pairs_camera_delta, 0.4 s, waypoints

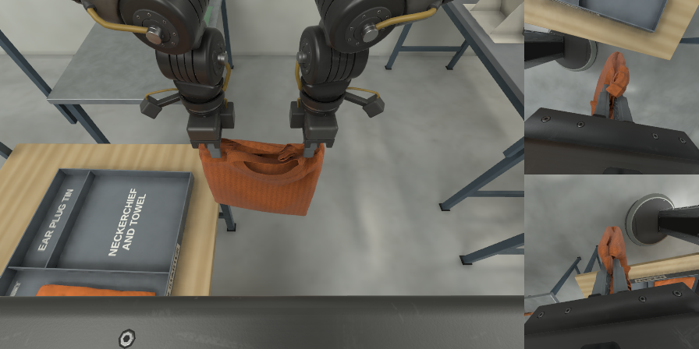R 93 -52 523, 0 53 85, 1 85 -53, 7. L -93 -52 523, 0 53 85, 0 -85 53, 8. Base. Head 0 58. Camera 797, 0 -53 -85

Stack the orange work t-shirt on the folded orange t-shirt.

R: position x=+0 y=+1 z=-3 rotation rx=+0.2 ry=-0.1 rz=-0.4 grip=-1 | L: position x=+0 y=+1 z=-3 rotation rx=+0.3 ry=-0.2 rz=+0.1 grip=-3 | base forward=+55 left=+0 turn_left=+0.0
